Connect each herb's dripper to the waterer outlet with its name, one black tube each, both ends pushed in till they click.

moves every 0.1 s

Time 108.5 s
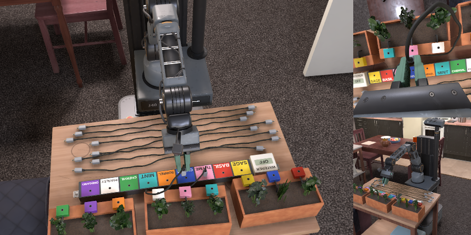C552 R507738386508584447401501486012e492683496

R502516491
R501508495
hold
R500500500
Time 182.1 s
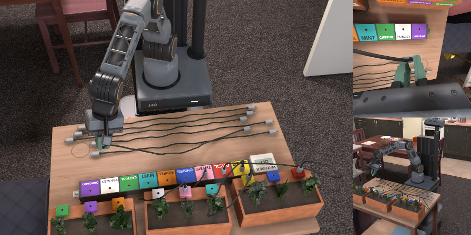C552 R449736407483595474408475469012e479681501

R505518490488511489500
R503520491488511489500
R502520491489511489500
R501521491489512489500
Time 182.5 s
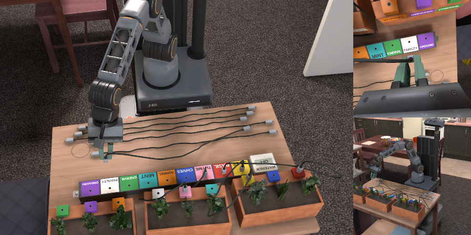C552 R451745402493591459401488490012e478681502

R501523491489511489500
R500525491490509491500
R500526491493506494500
R500523492496504497500
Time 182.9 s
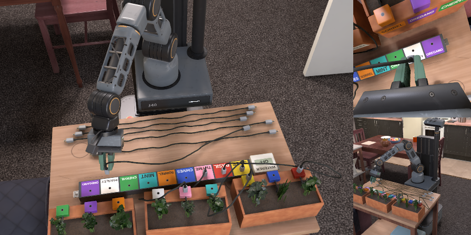C552 R451755398498585447400500504012e476682500

R500518493
R500508496
hold
hold
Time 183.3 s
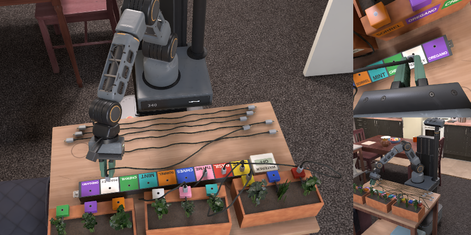C552 R451760396498584446400501506012e476683497

hold
R500500500
hold
hold
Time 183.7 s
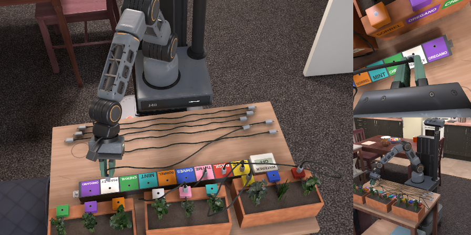C552 R451760396498584446400501506012e476683497

hold
R500505498500499500500
R500511497500499499500
R499514496500499499500
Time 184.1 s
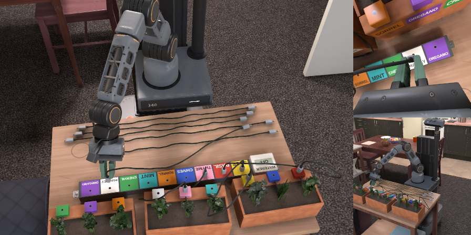C552 R451762395499584446400502505012e475684496

R499513498500499499500
R500510499
R500508499
R500506499
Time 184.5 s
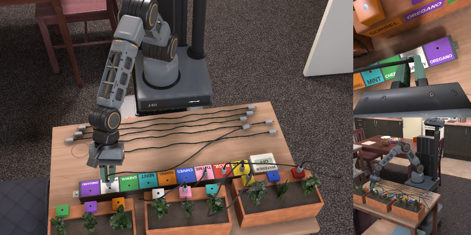C552 R451767395500584446400502504012e474685494

R500505500
R501505501
R500506500
R500506500501499500500
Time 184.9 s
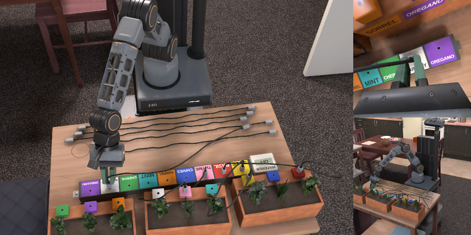C552 R451769395500584446400502504012e474686493

R500508501502499500500
R500508501503500500500
R500509501
R500510501
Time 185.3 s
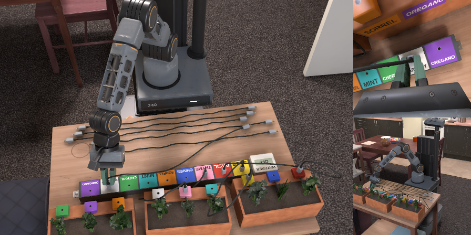C552 R451770394500585447400502503012e474686492

R500510502
R500508502503500500500
R500509502
hold
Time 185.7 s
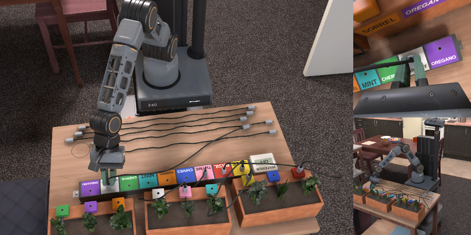C552 R451770395500585447400502503012e474687492

hold
R500505501502500499500
R500502500501500500500
R500500500
R500499500500500500500
hold
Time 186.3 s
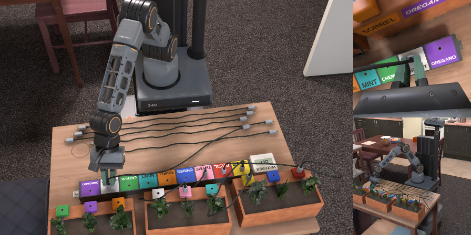C552 R451770395500585447400502503012e474686492

R500500500
hold
hold
R500501500500500500512
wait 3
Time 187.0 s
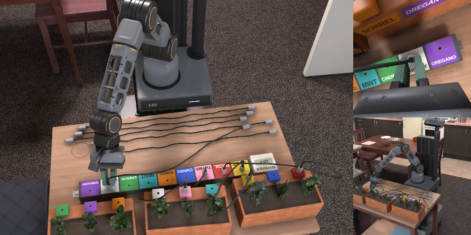C552 R451770395500585447400502503018e474686492

R500500500
hold
R500495502
R500488505
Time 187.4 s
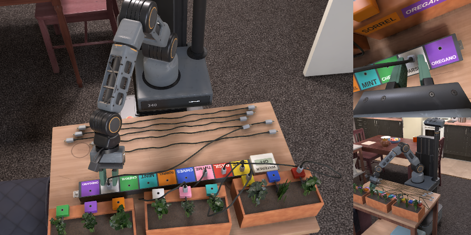C552 R451770395500585447400502503024e474686492

R501478509
R502471512501500499500
R505463516504502498500
R508457519508505495500
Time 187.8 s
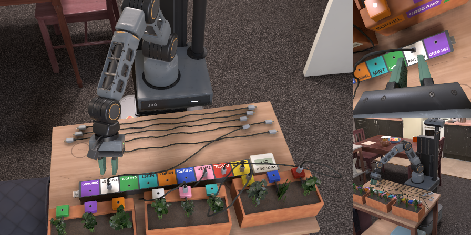C552 R452761399500585448400503504024e476682499

R513455521511507493500
R518458522513509491500
R525463522515510490500
R531469523515510490500
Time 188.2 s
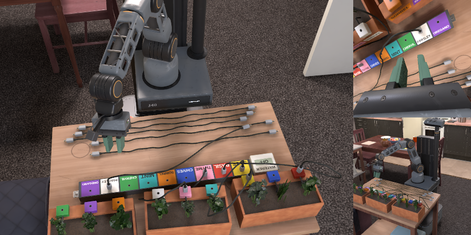C552 R459741409506593464402513518024e479679507

R536477522515510490500
R542484522515510489500
R545493520516509489500
R546498519515509489500
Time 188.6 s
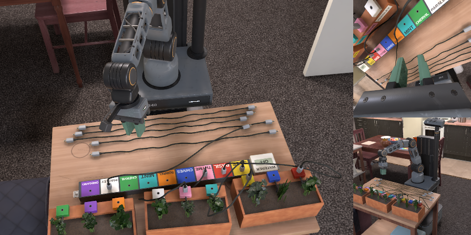C552 R473734416514597480408520533024e483677509

R547502518515510489500
R548504518515510489500
R547506518516509489494
R546507518516509489500
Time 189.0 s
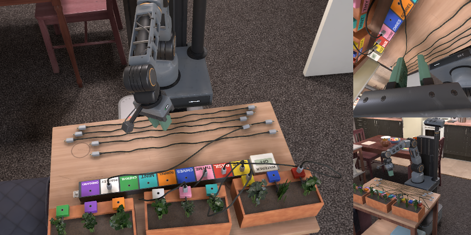C552 R495735425529596500418525552024e485677509

R546508518515510489500
R547510518515510489500
R547510518515510490500
R546512518515510489500
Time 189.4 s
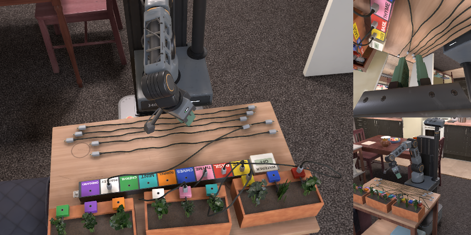C552 R511738431542590513429524566018e488678508

R546513518515510489500
R545514518515510489500
R545515517515510489500
R545517518515510489500
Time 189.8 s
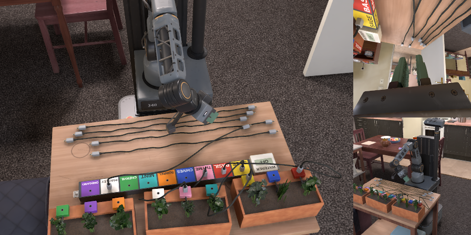C552 R532744440559577525444516581018e491678507

R544519517515510489500
R543522517515510490500
R541525516514509490500
R539528516512508491500
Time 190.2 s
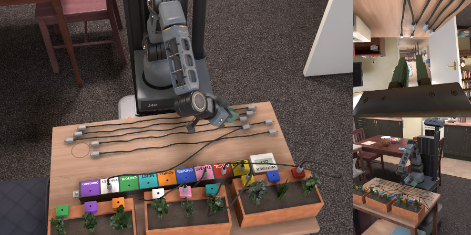C552 R550752447573562530458505590018e495680503

R533530513508506494500
R525529510505504497500
R518525507502502498500
R512519505
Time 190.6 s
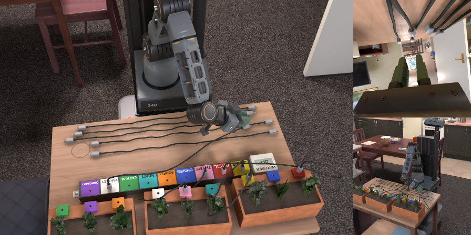C552 R561764451578555531463500593018e499683498

R506513503
R502506501500500500500
hold
hold
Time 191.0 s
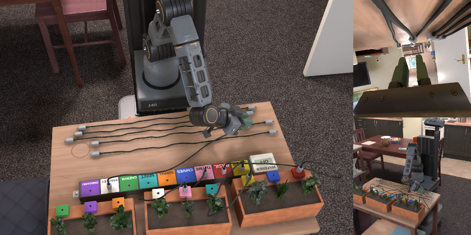C552 R563767452578554531464500593018e501684496

hold
R502503501506500501503
R504507501511500502500
R504510501514500503500
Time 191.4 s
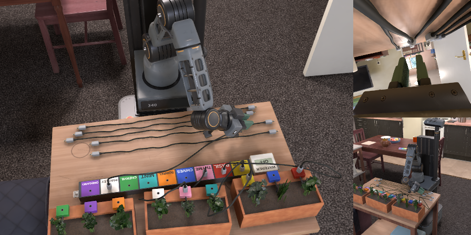C552 R564769452577552536464490593018e502685494

R502510502515500504500
R501510502514501503500
R501510502512501502500
R500509502
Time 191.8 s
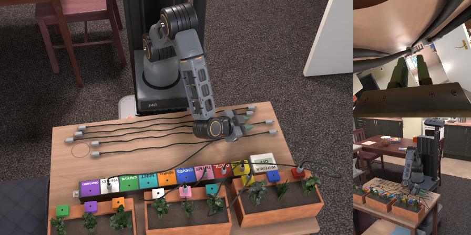C552 R564773453576548545465471589021e504690488

R500508502
R500506502500500500500
R500505501
hold
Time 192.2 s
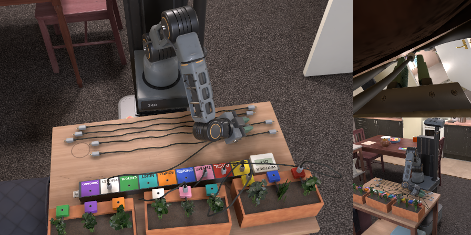C552 R564776454575548545465471589021e505691487

hold
hold
R500500500500500500479
hold
hold
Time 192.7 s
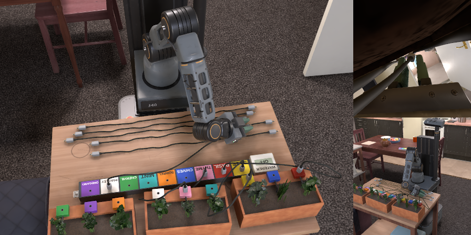C552 R564776454576548545465471589016e505691486

hold
hold
hold
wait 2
R497493499
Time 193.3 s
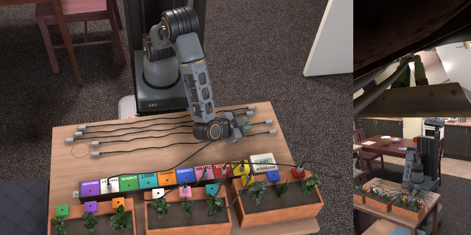C552 R564776454576548545465471589012e505691486

R494485498
R491476496499499501500
R489471494497497502500
R485465492493494503500
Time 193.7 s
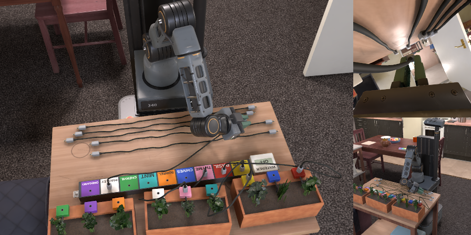C552 R561767452574549546464472589012e502688491

R482462490489492505500
R481462488486490506500
R481465487485489507500
R481468485485488507500
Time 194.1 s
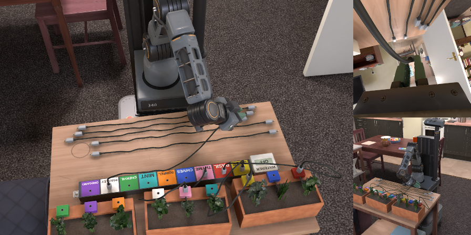C552 R553752447564563544454485587012e498683498

R479470484485488508500
R478472483485489507500
R477473482485489507500
R477476481485488507500
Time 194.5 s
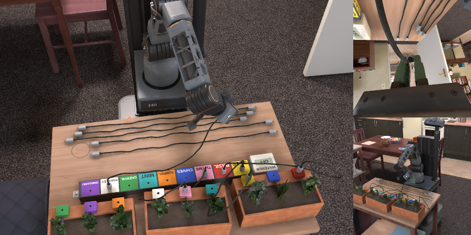C552 R544740440549578538441498581012e496681501

R476478480485488507500
R475479479485489507500
R475480479485489507500
R474482478485489508500
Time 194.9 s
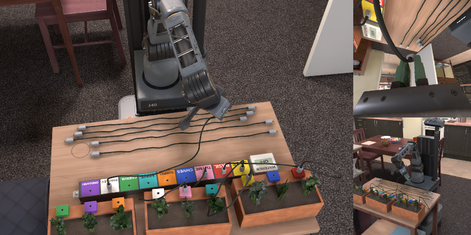C552 R534731432535590527428508569012e495681501

R473484478485488508500
R473486477485489507500
R473487477485489507500
R472489477485489507500
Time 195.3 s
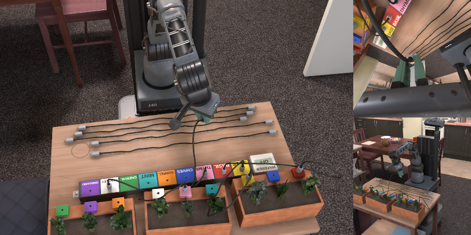C552 R522724422522597511417513554012e494681500

R471491476485488507500
R470493475484488507500
R470495475484489508500
R470497476485489508500
